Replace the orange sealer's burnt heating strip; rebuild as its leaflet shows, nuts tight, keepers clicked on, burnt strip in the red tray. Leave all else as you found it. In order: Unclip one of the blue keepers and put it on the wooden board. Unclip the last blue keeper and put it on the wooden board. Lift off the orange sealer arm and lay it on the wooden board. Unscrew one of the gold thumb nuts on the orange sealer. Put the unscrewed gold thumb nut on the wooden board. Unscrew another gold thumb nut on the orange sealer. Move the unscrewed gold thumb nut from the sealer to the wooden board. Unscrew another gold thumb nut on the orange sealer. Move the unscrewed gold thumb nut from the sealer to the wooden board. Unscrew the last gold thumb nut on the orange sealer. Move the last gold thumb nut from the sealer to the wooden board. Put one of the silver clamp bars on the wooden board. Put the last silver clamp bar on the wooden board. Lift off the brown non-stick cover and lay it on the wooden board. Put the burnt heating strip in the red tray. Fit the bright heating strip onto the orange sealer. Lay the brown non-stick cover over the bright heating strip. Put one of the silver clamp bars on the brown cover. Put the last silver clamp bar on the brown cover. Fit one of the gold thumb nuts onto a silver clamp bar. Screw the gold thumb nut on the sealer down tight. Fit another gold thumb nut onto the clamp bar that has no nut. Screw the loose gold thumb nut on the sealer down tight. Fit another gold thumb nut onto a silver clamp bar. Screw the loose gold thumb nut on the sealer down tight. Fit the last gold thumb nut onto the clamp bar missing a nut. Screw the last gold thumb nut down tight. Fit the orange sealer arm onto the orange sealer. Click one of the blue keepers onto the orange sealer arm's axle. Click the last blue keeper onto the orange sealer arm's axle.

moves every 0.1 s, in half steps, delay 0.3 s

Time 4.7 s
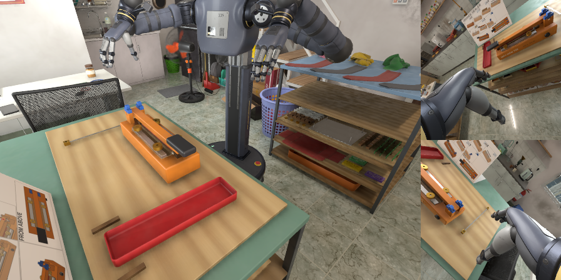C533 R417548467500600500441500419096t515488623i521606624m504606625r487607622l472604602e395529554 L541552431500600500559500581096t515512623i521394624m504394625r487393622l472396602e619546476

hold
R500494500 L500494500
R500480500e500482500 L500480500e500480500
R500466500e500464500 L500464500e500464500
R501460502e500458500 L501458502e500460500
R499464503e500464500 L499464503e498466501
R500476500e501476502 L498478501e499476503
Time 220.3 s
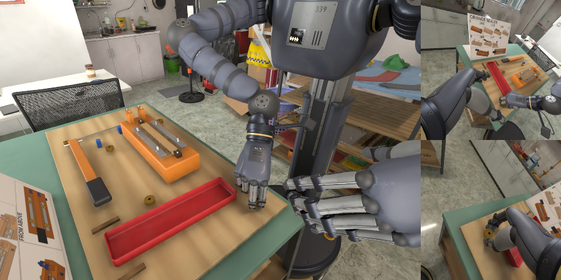C533 R527602346500600500471500404022t514527625i524564625m506565625r490543555l478542551e481523423 L538546304481557580592482535096t515512623i521394624m504394625r487393622l472396602e627548318

Rr500498506l501497503
Rt501498500r500499505l501497504
Rr500499507l501499506
Rl500500505
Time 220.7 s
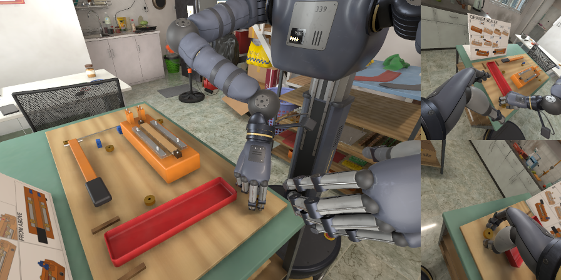C533 R527603346500600500471500404031t514523624i524570625m506570625r490541558l478541552e481523423 L538546304481557580592482535096t515512623i521394624m504394625r487393622l472396602e627548318

Rt500501500r500499504
Rr500500502l500500502
R500496500
R500492500
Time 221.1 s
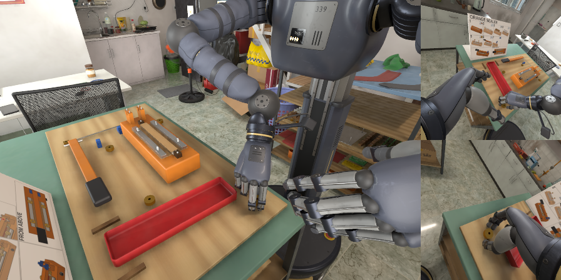C533 R527603346500600500471500404032t515523625i524570625m506571625r490540565l478539558e481524423 L538546304481557580592482535096t515512623i521394624m504394625r487393622l472396602e627548318

R498482501
R498474501e498478496
R500476500
R503484501
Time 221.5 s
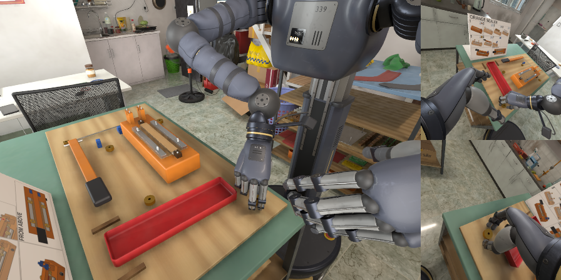C533 R526601346500600500471500404032t515523625i524570625m506571625r490540566l478539559e480522424 L538546304481557580592482535096t515512623i521394624m504394625r487393622l472396602e627548318

R500490500
hold
hold
hold
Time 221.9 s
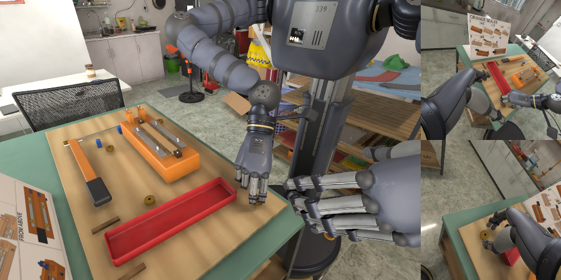C533 R527597346500600500471500404032t515523625i524570625m506571625r490540566l478539559e480519423 L538546304481557580592482535096t515512623i521394624m504394625r487393622l472396602e627548318

Rt500498500i500503501m500498499
Rt500490501i498513502m499487491
Rt500477501i496525501m499475473
Rt500470499i495529498m500478460
Rt501475497i494521496m501489466
Rm501497480
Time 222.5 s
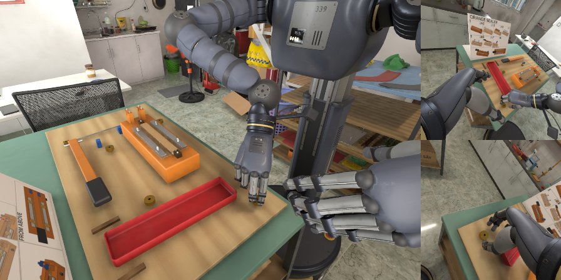C533 R526597346500600500471500404042t514512626i522585628m505555613r490540566l478539559e480519423 L538546304481557580592482535096t515512623i521394624m504394625r487393622l472396602e627548318

Ri497503499m500498492
Rm500500494
hold
Rt500508501i500497501
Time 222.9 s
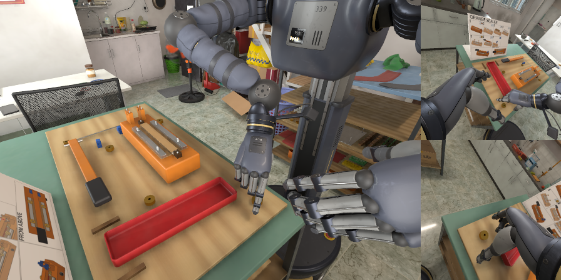C533 R526597346500600500471500404070t515488623i516604624m506543578r490540566l478539559e480519423 L538546304481557580592482535096t515512623i521394624m504394625r487393622l472396602e627548318

R497496504500502500500t500516501i500489501
R491492509500504500500t500515499i500484499
R476482522498506501500t500512494i500487496
R460470535498510501500t500511487i500487485
